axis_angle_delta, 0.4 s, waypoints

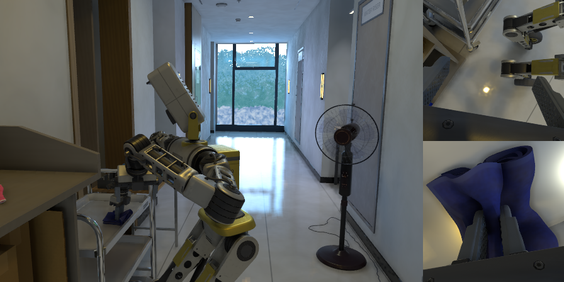R 278 -427 682, 11 -11 -99, -68 -73 1, 16. L 308 191 974, -7 -54 -84, -99 14 -1, 99. Base. Camera 513 1248 1312, -40 -91 -15, -92 40 0

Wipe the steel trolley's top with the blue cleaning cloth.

right position: 7.9 14.2 -0.4; rotation: 0.04 0.04 1.00 12.1; gripper: 1.0
left position: 0.1 0.0 0.0
base: 0.0 0.0 0.0
